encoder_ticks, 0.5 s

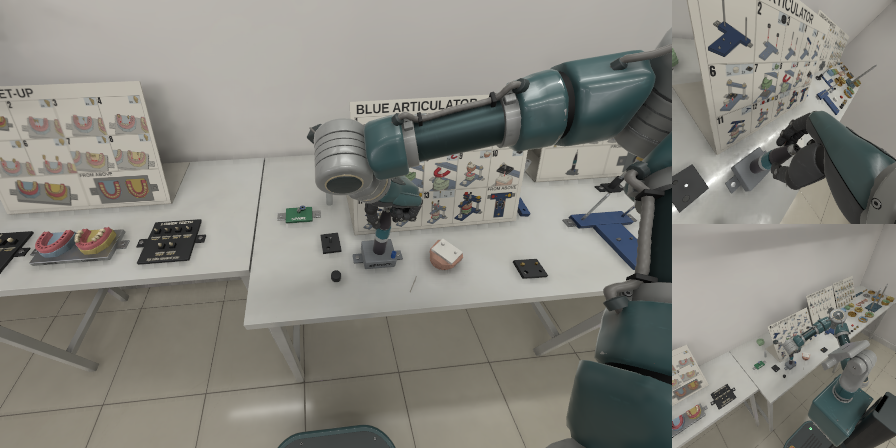R joints 117 33 -116 120 82 -103 145, 468 -139 135, 3 -3 -100, 43 -90 4, 26, tips 15 27 124, 24 68 125, 7 68 125, -10 40 66, -21 40 59. Torso joints 560. Base. Head -6 49. Camera 131 -11 519, 65 -6 -75, -10 -100 0
3384,2428,729,3419,2980,879,3700,26,15,27,124,24,68,125,7,68,125,-10,40,66,-21,40,59,560,0,0,2048,1984,2603

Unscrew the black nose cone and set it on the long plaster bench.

3419,2347,662,3302,3164,870,3878,21,15,29,124,23,64,125,7,62,125,-10,40,65,-21,39,59,559,0,0,2048,1984,2603
